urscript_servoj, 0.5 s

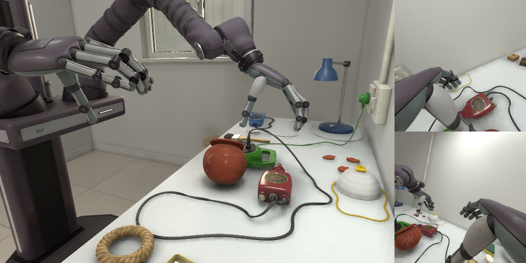R joints 58 21 38 106 75 31 -103, 613 -271 263, 38 51 -77, 86 11 50, 114, tips 15 -24 137, 21 109 141, 4 109 141, -13 110 136, -28 111 118. L joints -16 57 -4 75 -46 15 58, 809 16 165, 4 -28 -96, -100 -6 -3, 109, tips 15 20 139, 21 -104 141, 4 -105 140, -13 -105 136, -28 -107 120. Torso joints 528. Camera 933 -600 341, -44 85 -30, 89 45 -3
servoj([1.0055, 0.3685, 0.6716, 1.8572, 1.3078, 0.5393, -1.7975]) # right
rq_move(0) # right
set_thumb([0.015, -0.024, 0.137]) # right
set_index([0.021, 0.109, 0.141]) # right
set_middle([0.004, 0.109, 0.141]) # right
set_ring([-0.013, 0.110, 0.136]) # right
set_little([-0.028, 0.111, 0.118]) # right
servoj([-0.2829, 0.9898, -0.0641, 1.3097, -0.8103, 0.2678, 1.0197]) # left
rq_move(11) # left
set_thumb([0.015, 0.020, 0.139]) # left
set_index([0.021, -0.104, 0.141]) # left
set_middle([0.004, -0.105, 0.140]) # left
set_ring([-0.013, -0.105, 0.136]) # left
set_little([-0.028, -0.107, 0.120]) # left
set_torso([0.528])

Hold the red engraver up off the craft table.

servoj([1.0603, 0.6221, 0.7367, 1.7812, 1.4415, 0.7257, -2.0486]) # right
servoj([-0.2740, 1.1924, -0.0890, 1.1322, -0.8053, 0.2051, 1.0593]) # left
